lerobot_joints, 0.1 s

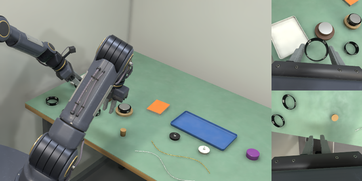R joints -8 41 2 86 -14 55 18, 527 -115 133, 0 17 -99, 0 -99 -17, 18. L joints 2 59 -6 68 39 31 96, 708 134 77, 48 -49 -73, -71 -71 1, 65. Torso joints 515. Camera -703 -792 1090, 77 36 -53, 46 -88 8
{"right_j1.pos": -7.8, "right_j2.pos": 41.0, "right_j3.pos": 2.2, "right_j4.pos": 86.3, "right_j5.pos": -14.3, "right_j6.pos": 55.2, "right_j7.pos": 17.8, "right_grip.pos": 17, "left_j1.pos": 1.9, "left_j2.pos": 58.8, "left_j3.pos": -5.8, "left_j4.pos": 67.5, "left_j5.pos": 38.8, "left_j6.pos": 30.6, "left_j7.pos": 96.2, "left_grip.pos": 59, "t1.pos": 514.9}

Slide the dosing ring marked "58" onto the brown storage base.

{"right_j1.pos": -7.7, "right_j2.pos": 41.0, "right_j3.pos": 2.2, "right_j4.pos": 86.3, "right_j5.pos": -14.2, "right_j6.pos": 55.2, "right_j7.pos": 17.8, "right_grip.pos": 17, "left_j1.pos": -3.9, "left_j2.pos": 63.0, "left_j3.pos": -8.8, "left_j4.pos": 61.2, "left_j5.pos": 38.1, "left_j6.pos": 31.3, "left_j7.pos": 102.9, "left_grip.pos": 49, "t1.pos": 514.9}
